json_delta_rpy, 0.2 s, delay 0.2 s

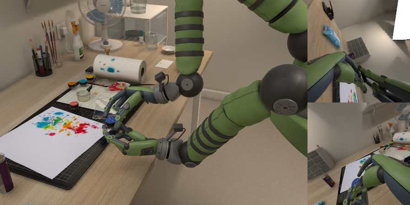R 604 -409 149, 81 12 -57, 19 -98 7, 32, tips 15 7 146, 15 74 144, 6 35 78. L 604 -416 127, 41 -88 24, -91 -41 5, 17, tips 17 -19 148, 15 -65 145, 7 -37 68. Camera 821 330 646, -37 -78 -50, -90 43 1

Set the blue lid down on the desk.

{"right": {"position": {"x": 0.8, "y": -0.7, "z": -1.0}, "rotation": {"roll": -0.2, "pitch": -0.2, "yaw": -8.2}}, "left": {"grip": 0.02}}
